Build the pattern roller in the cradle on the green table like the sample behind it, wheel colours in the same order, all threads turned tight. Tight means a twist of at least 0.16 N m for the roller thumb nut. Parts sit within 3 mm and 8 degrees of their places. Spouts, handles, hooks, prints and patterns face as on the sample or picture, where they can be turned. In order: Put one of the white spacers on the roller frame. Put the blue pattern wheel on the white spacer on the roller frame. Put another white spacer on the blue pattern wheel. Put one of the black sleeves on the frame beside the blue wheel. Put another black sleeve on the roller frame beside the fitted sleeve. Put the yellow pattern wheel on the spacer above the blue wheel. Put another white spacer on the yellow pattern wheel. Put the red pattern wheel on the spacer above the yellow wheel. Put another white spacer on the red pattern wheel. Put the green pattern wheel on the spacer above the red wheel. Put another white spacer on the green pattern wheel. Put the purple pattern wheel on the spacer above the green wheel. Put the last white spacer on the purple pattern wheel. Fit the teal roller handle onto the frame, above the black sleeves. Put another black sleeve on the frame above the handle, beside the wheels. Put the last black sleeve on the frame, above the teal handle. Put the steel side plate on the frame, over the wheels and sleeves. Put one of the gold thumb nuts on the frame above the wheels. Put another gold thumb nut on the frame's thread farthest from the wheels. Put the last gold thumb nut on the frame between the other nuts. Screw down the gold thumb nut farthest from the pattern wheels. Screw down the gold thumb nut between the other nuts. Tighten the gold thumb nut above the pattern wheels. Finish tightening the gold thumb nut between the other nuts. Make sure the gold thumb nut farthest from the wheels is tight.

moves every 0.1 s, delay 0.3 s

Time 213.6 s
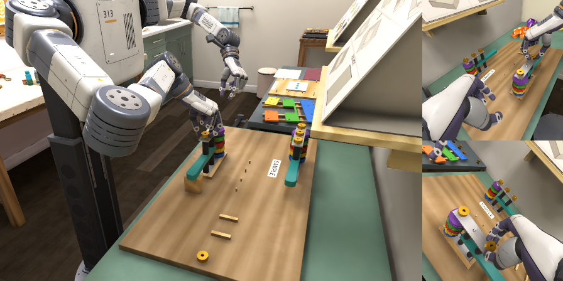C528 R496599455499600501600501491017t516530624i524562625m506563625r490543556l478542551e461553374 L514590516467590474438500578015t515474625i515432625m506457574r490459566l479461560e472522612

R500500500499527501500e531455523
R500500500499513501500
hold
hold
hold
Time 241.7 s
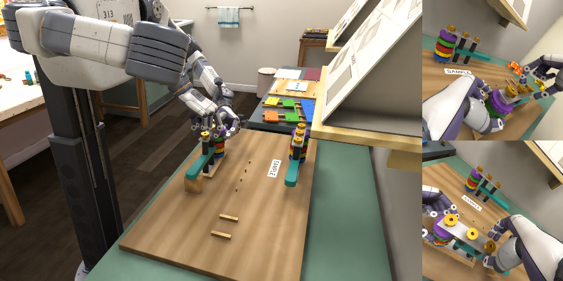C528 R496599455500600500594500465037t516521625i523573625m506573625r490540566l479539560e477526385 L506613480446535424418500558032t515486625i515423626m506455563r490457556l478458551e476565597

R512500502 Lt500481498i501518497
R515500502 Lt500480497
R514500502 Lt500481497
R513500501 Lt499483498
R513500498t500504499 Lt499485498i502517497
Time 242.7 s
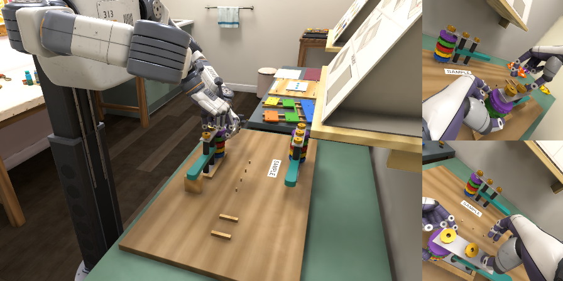C528 R505599456500600500594500465039t517519625i523573625m506573625r490540566l479539560e477525385 L506613480446535423418500558032t516485625i515422626m506455563r490457556l478458551e476565597

R492501489t496499500 Lt499481497i501518497
R490500493t497498501 Lt499482497
R489500496t498496501
R488500500t499495501 Lt499484498i501517497
R488500504t501495501 Li501516497
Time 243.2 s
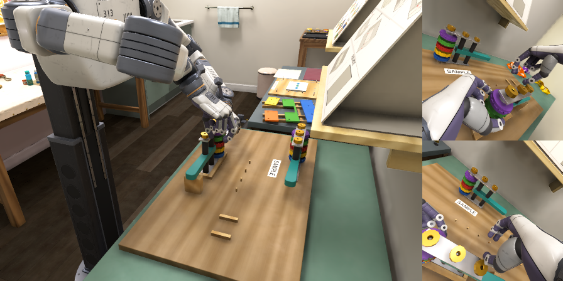C528 R505599450500600500594500465031t515526623i523573625m506573625r490540566l479539560e475524380 L506613480446535424418500558032t515486624i516423625m506455563r490457556l478458551e476565596

R490501508t501494501 Lt499485498i501515497
R493501511t502494501 Li501514498
R497500513t503495501
R501500514t505497500e509500515 Lt500486498
R506500513t506499500e508499513
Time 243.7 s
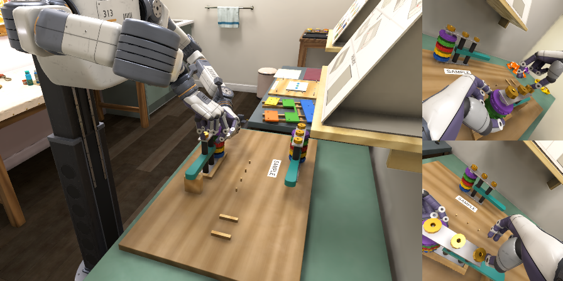C528 R500599450500600500594500465033t512524624i523573625m506573625r490540566l479539560e474525380 L506613480446535424419500558033t515486624i515424625m506455563r490457556l478458551e476565596

R510500510t506502500
R513499506t504504500
R513500502t502505499
R512500498t500505499
R511500494t499504499
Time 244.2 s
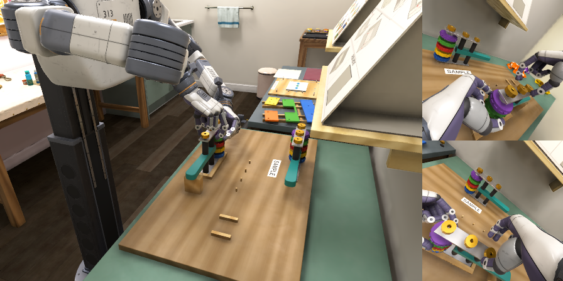C528 R500599456500600500594500465041t516516625i523573625m506573625r490540566l479539560e477526385 L506613480446535423418500558032t515486624i515423626m506455563r490457556l478458551e476565596

R508500490t498503500
R505500488t497502500
R500501487t496501500
R496501488
R493501489t495499500
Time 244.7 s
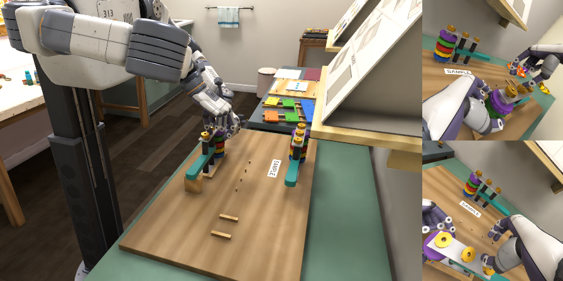C528 R506599455500600500594500465036t519522624i523573625m506573625r490540566l479539560e477525384 L506613480446535423418500558032t515486624i515423626m506455563r490457556l478458551e476565596

R490500492t495497500e496496494
R488500496t496496500
R488500501t498495501
R489500505t500495501
R490501509t501495501
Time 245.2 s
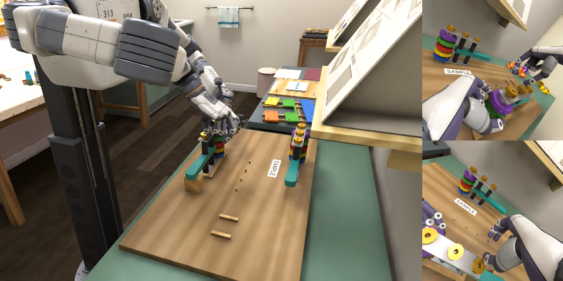C528 R504599449500600500594500465032t514525624i523573625m506573625r490540566l479539560e474524379 L506613480446535424418500558033t515486624i515423626m506455563r490457556l478458551e476565596

R493500511t503495501
R497500513 Lt499487499i501513498
R497500513t505498500
R493500510t506500500
R492500506t505502500 Lt499485498i501514498
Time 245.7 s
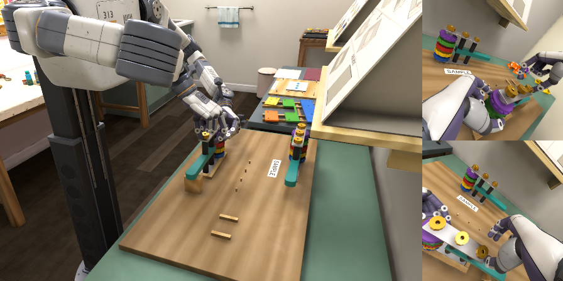C528 R498599451500600500594500465037t511521624i523573625m506573625r490540566l479539560e475525381 L506613480446535424418500558033t515486624i515423626m506455563r490457556l478458551e476565597

R494500502t501502500
Rt499503500
R500501500
hold
Lt499487499
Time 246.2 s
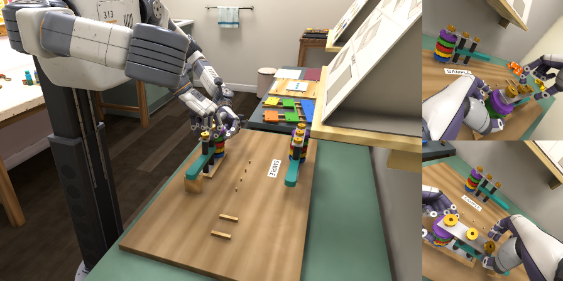C528 R496599455500600500594500465039t517519625i523573625m506573625r490540566l479539560e477527384 L506613480446535423418500558033t515486625i515423626m506455563r490457556l478458551e476565597

hold
R504500503
R511499508e505497509 Lt499487498i501513498
R516499508e505495508 Li501512498
R517500502
R514501496 Lt499486498i501513498
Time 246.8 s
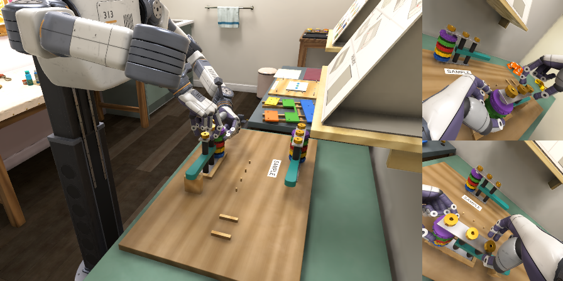C528 R495599455500600500594500465036t516521625i523573625m506573625r490540566l479539560e477527385 L506613480446535423418500558033t515486625i515423626m506455563r490457556l478458551e476565597

R513500494 Lt499485498i502515497
R511499493 Li502516497
R510500492t498503499
R507500489t497503499 Lt499483498i501517497
R503500487t496503499 Lt499482497i501519496
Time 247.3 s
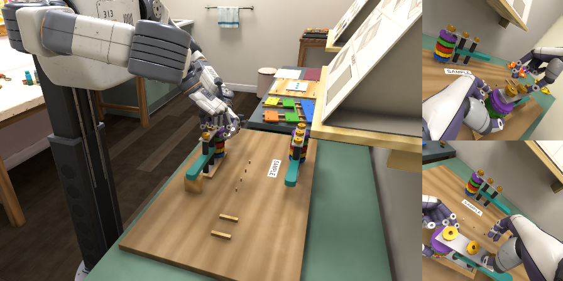C528 R503599457500600500594500465038t517519625i523573625m506573625r490540566l479539560e478526386 L506613480446535423418500558032t515486624i515423626m506455563r490457556l478458551e476565596

R499501487t495501500
R495501488t495500500
R492500491 Lt499483498i501517497
R489500493t497497500e496496494
R488500497t498496500
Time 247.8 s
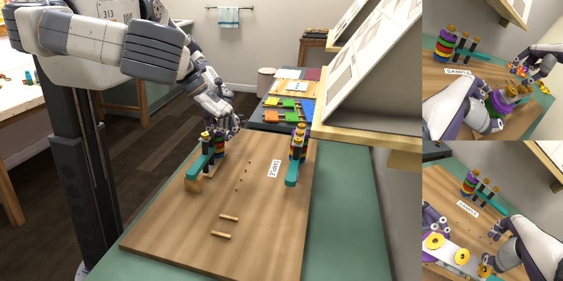C528 R506599452500600500594500465034t517524624i523573625m506573625r490540566l479539560e475525382 L506613480446535424418500558032t515486624i516423625m506455563r490457556l478458551e476565596

R489500501t499495501 Li501516497
R489501505t500496501 Lt499484498
R491501509t502496501
R494500511
R498500513t504498500
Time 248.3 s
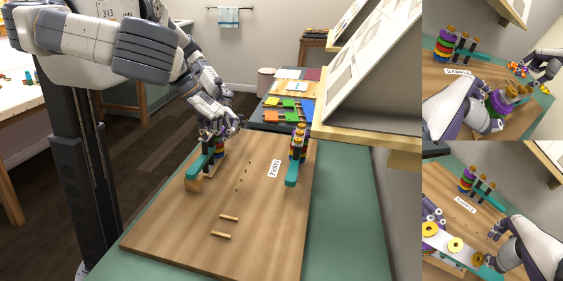C528 R501599449500600500594500465034t512523624i523573625m506573625r490540566l479539560e474524379 L506613480446535424419500558032t515486625i515423625m506455563r490457556l478458551e476565596

R497500512t505499500
R493500510t506501500 Li502515498
R491500506 Lt500485498
Rt501502500
Rt499502500
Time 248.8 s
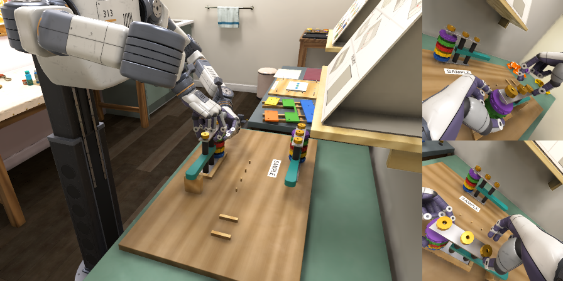C528 R498599453500600500594500465040t511518624i523573625m506573625r490540566l479539560e476526383 L506613480446535424418500558032t515486625i515423625m506455563r490457556l478458551e476565596

hold
hold
R500500500500478500500t500502500i500499500m501499500e492484486
R500500500500456500500t500507499i500497499m500497499r500501498l500501498
R500500498500444500500t500502500i500499500m500499500r500501500l500501500e473465462
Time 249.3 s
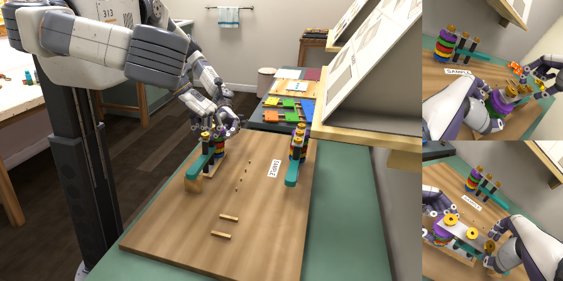C528 R495599455500600500594500465037t515521624i523573625m506573625r490540566l479539560e477528384 L506613480446535424418500558033t515486625i516423626m506455563r490457556l478458551e476565596

R500500498500443500500t500505499i500497499m500497499r500500499l500500499e473462467
R500499499501443500500t500499500i500501500m500500501r500500501l500500501
R500499501501444500500t500504499i500498500m500498500r500500499l500500499e488453496
R500499501501446500500t500499500i500501500m500501500r500500501l500500501
R501499501501449500500t500504499i500498500m500498499r500500499l500500499
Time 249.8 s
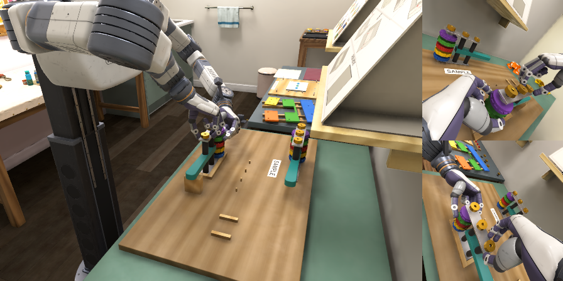C528 R495599455500600499591501541029t515526624i523570625m506570625r490540565l479539559e469515372 L506613480446535424418500558033t515486625i516423626m506455563r490457556l478458551e476565597

R502499500501459500500t500506499i500498500m500497499r500500497l501500497
R503498499501473500500i500497500r500500497l501500497
R500499500501483500500m500499500r500500497e506488519
R499500500500486500500t499496501i500500501m501503501r500500502l500500502e504498508
R499501500499487500500t499495501m501504502r500500502
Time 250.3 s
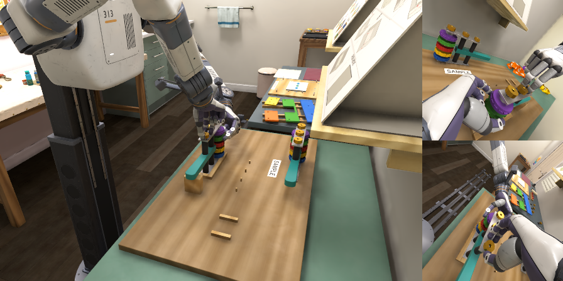C528 R496599455500600500531500595024t516528623i523569625m506566624r490540563l479539557e470488384 L506613480446535424418500558033t515486625i516423626m506455563r490457556l478458551e476565596

R500501501499487500500t498494501m501505502e504500507
R500501502500487501500t499498501r500500502l500500502
R500501502500487501500m501505502
R500501501500483500500t500501500e505505505
R500500502500468500500m500506502e508514503
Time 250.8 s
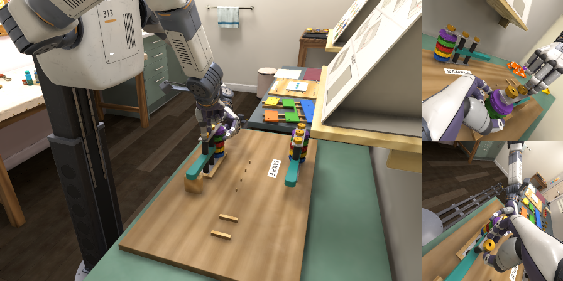C528 R496599455501600500507500600028t515524624i523568626m506566625r490540564l479539558e472484390 L506613480446535424418500558033t515486625i516424626m506455563r490457556l478458551e476565596

R500500503500453500500m500505501e512526501
R501501501500445500500m500501500e515536502
R501501499500443500500m500498499e515543502
R500501499499443500500m500497499e515548505
R500500499499448500500e513544508
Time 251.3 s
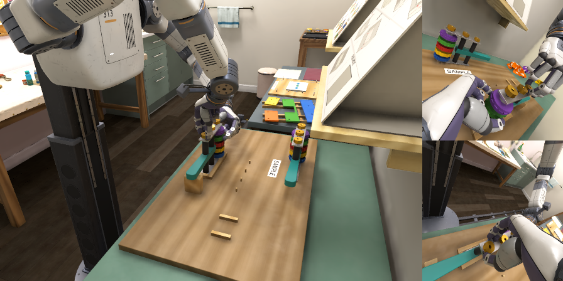C528 R495599456500600501464500593030t515525625i523568626m507572627r490540566l479539560e475489392 L506613480446535424418500558033t515486625i516423626m506455563r490457556l478458551e476565596

R501500500499468500500e508528507
hold
hold
R500500500500500500500
R500500500
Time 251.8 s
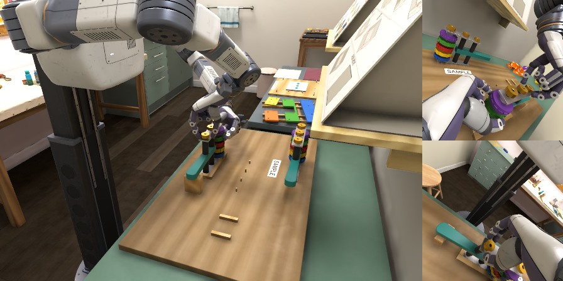C528 R496599455500600500405500532028t515525625i523568626m507569626r490540566l479539560e481509394 L506613480446535424418500558033t515486625i516423626m506455563r490457556l478458551e476565596

Rt500502500i500498500m500498500 Lt501485498i500514497
Rt500505500i500493500m500494500
Rt500505500
Rt500505500i500493500m500494500
Rt500500499i500499500 Lt500483498i501516498
